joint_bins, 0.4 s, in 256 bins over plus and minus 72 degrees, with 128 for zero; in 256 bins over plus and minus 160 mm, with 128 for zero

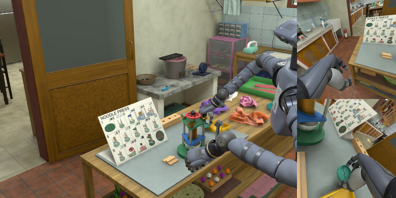R joints 81 79 -121 102 41 -17 48, 470 -418 73, 2 0 -100, 98 19 2, 31, tips 15 16 125, 15 80 125, 6 44 65, -10 41 58, -21 41 53. L joints -18 73 10 130 58 -52 58, 442 301 234, 7 -42 -91, -99 -17 0, 15, tips 15 -26 124, 15 -68 125, 7 -43 74, -10 -40 66, -22 -39 59. Torso joints 785. Base. Camera 317 1412 978, 25 -89 -37, -97 -26 -3

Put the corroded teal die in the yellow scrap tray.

131 148 123 135 130 132 119 43 128 128 128 128 128 128 128 129 127 128 128 128 128 128 127 128 128 128 128 128 128 128 41 128 128 128 128 128 128 128 128 128 128 128 128 128 128 128 127 128 128 128
